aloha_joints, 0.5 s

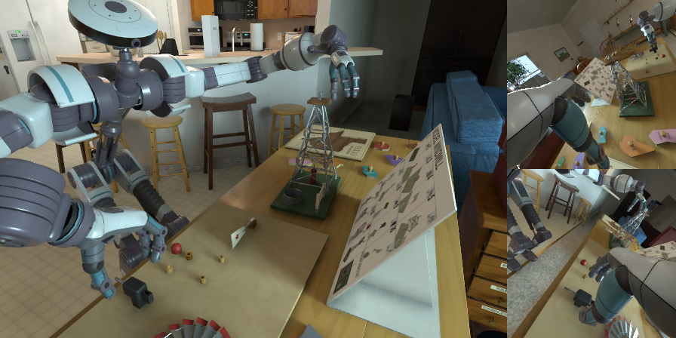R joints 104 66 -56 95 119 -90 -69, 679 -359 96, 0 4 -100, -16 99 4, 74, tips 22 11 154, 33 105 155, 9 105 154. L joints 119 87 -63 95 123 -65 -38, 686 528 256, 20 -21 -96, -68 67 -29, 119, tips 21 14 152, 30 -130 154, 6 -130 154. Torso joints 274. Camera 1108 -537 491, -56 71 -44, 79 61 -2
[2.078, 1.519, -1.105, 1.654, 2.154, -1.143, -0.667, 1.00, 0.021, 0.014, 0.152, 0.030, -0.130, 0.154, 0.006, -0.130, 0.154, 1.816, 1.146, -0.984, 1.661, 2.081, -1.571, -1.198, 0.62, 0.022, 0.011, 0.154, 0.033, 0.105, 0.155, 0.009, 0.105, 0.154, 0.274]

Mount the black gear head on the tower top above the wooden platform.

[2.078, 1.519, -1.105, 1.654, 2.155, -1.143, -0.668, 1.00, 0.021, 0.014, 0.152, 0.030, -0.130, 0.154, 0.006, -0.130, 0.154, 1.776, 1.147, -0.987, 1.657, 2.073, -1.548, -1.223, 0.42, 0.022, 0.024, 0.154, 0.033, 0.091, 0.155, 0.009, 0.091, 0.154, 0.274]
